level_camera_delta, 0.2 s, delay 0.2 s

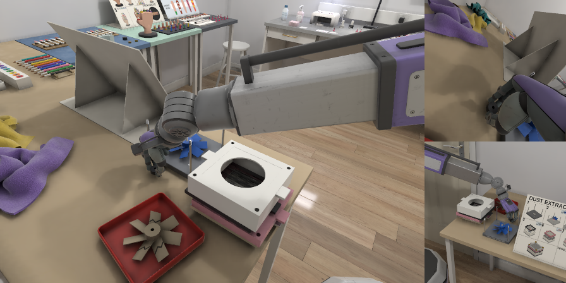R -122 434 487, 0 100 0, -60 0 80, 17, tips 15 30 122, 25 61 123, 6 61 123, -8 28 66, -17 31 57. Base. Camera 1216, 3 58 81, 100 -5 0

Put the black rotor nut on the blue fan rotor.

R504486503500505500485t502520492i497490497m499490496r500500498l500500500 B500500500
